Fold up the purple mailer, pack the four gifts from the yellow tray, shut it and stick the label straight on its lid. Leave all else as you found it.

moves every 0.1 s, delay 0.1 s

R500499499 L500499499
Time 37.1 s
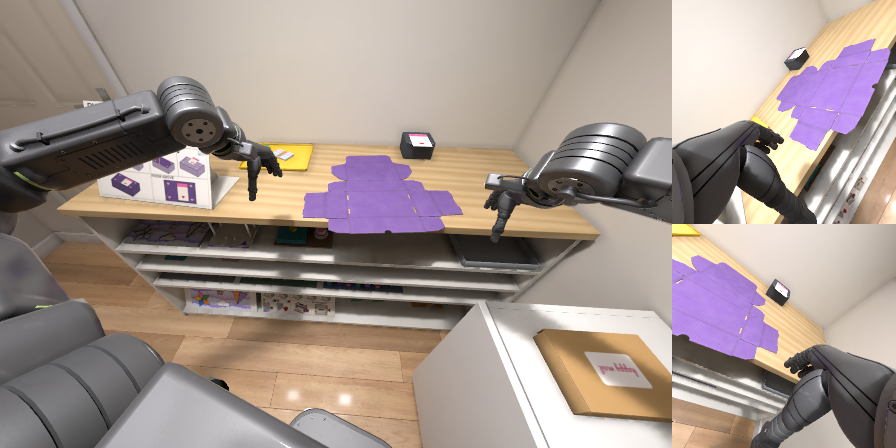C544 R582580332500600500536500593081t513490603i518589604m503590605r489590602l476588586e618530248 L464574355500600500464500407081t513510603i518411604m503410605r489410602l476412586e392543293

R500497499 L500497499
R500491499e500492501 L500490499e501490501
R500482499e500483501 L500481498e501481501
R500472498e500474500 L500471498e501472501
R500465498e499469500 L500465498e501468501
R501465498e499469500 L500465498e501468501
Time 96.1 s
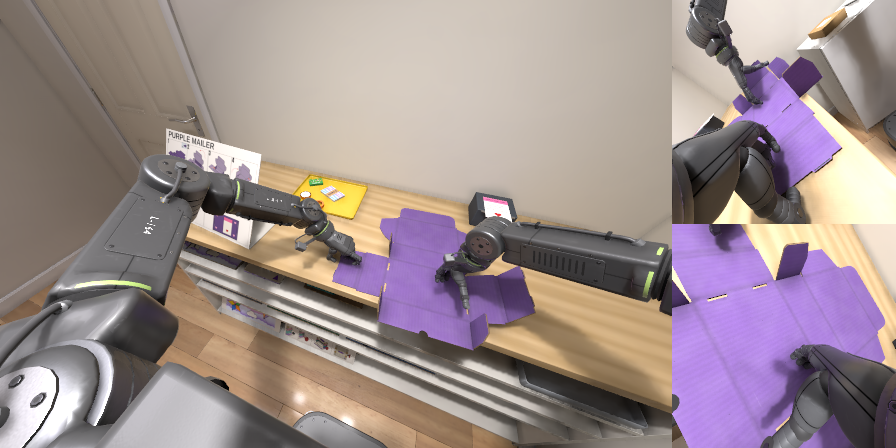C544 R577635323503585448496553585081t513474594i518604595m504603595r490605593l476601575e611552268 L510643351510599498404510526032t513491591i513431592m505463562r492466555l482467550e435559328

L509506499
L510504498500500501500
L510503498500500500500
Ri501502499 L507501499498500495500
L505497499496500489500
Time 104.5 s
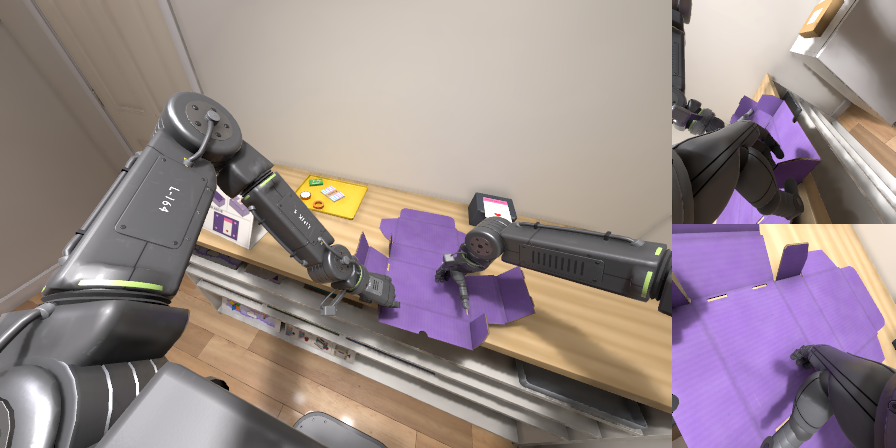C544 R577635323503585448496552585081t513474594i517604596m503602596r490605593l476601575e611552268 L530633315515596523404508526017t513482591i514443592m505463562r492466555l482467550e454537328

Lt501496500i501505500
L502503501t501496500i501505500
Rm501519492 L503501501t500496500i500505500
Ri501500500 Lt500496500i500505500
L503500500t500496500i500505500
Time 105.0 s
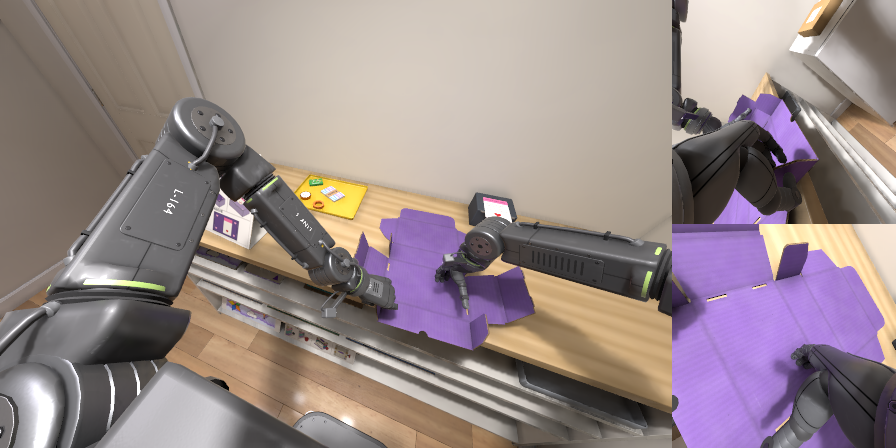C544 R577635323503585448497552585081t513474594i517604595m504602596r490605593l476601575e611552268 L530634315515596523404508526007t514476591i515451592m505463562r492466555l482467550e455539329

L503500500t500496500i501505500
L504500500t500496500i501505500
Rm501520491 L504500501
L505498504t500496500
L505495507t500499499i500502499
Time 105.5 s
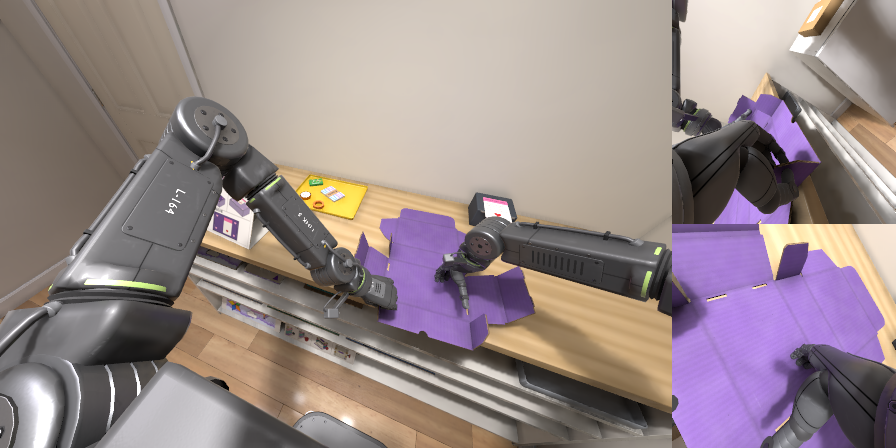C544 R577635323503585448497553585081t513474594i518604595m504602596r490605593l476601575e611552268 L531634314515596523404508526000t515472591i516457592m505463562r492466555l482467550e456539329

L506491512t501495497i501505496m500500498r500500498l500500498
L506490516t501491494i502508493m500500497l501500498
L507490520t501489493i502509493r500500497
L508490523m500500497l501499498
L508491523t500487494i502510494r500500498
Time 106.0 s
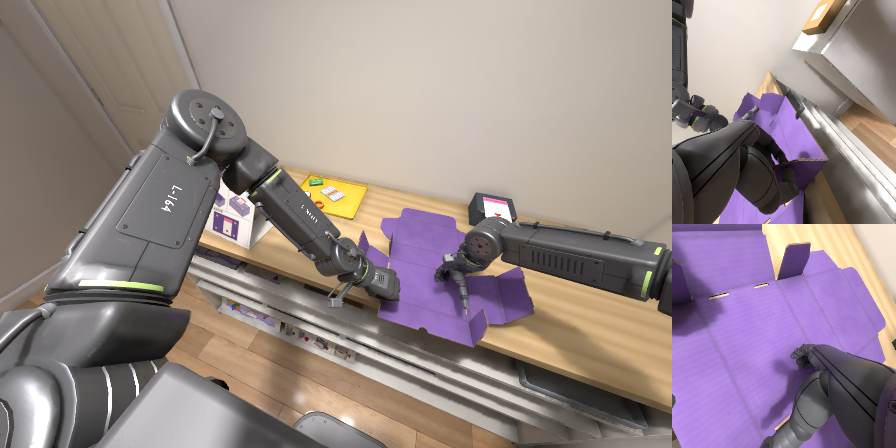C544 R577635323503585448496553585081t513474594i518605594m504604595r490605593l476601575e611552268 L533631319515596523404508526000t516471590i516459590m505463560r492466553l482467548e456536328

L508493523i502510493m500500497r500500498l500500498
Rm500516494 L508494523t501486493r500500498l500500498
Ri499500501m500514496 L509497524m500500497r500500498
Rm500512497 L509501525
Rm500510499 L510505526i502511490m500500498r500499498l500499498
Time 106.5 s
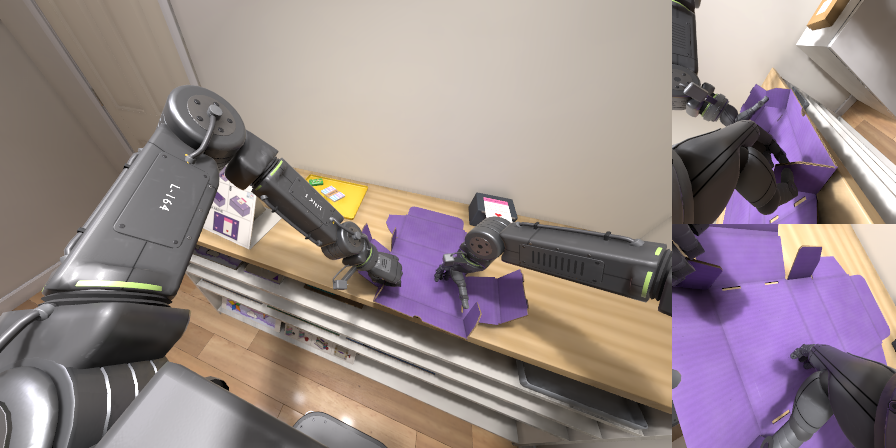C544 R577635323503585448497552585081t513474594i518605595m503609592r490605593l476601575e611552268 L536629328515596523404508526000t514471591i516459592m506463556r492466550l482467545e457535328

Ri500499500m501508500 L510511526m500500498
Rm501506501 L509517526
Rm501504501 L508521524
Rm501503502 L506522521i502511493m500499499r500499499l500499499
Rm501502502 L504519514t506488495
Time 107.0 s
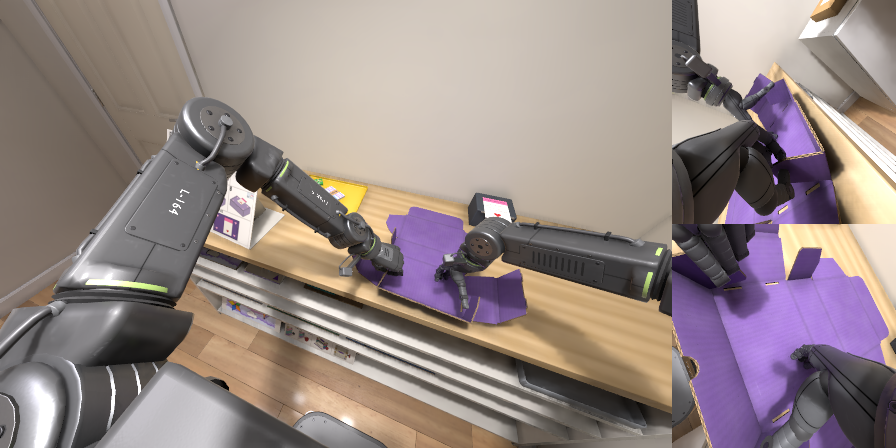C544 R577635323503586449496551586081t513474594i517604595m503610593r490605593l476601575e611552268 L539632337515596524404508526000t511470589i517458591m506463554r492465548l482466543e459539329

Rm501502502
Rm501502502
Rm500501502
hold
Rm500500503
L499508500499501500500
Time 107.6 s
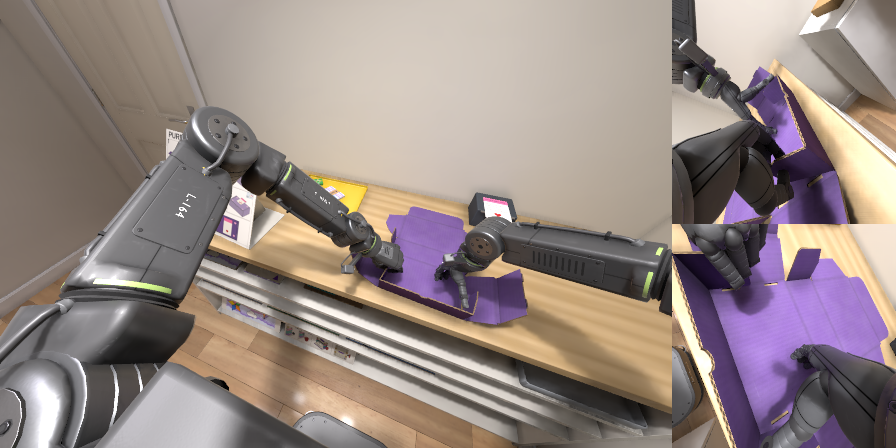C544 R577635323503586449496551586081t513474594i517604595m504608594r490605593l476601575e611552268 L540634339515596524404508526000t510470589i516458591m505461552r492465548l482465543e459542329

Rm500499504 L496506506500507500500
L494505512500512500500
Rm500498504 L495507516500512500500
L498509515
Rm500497505 L501508510t503488494r499499499
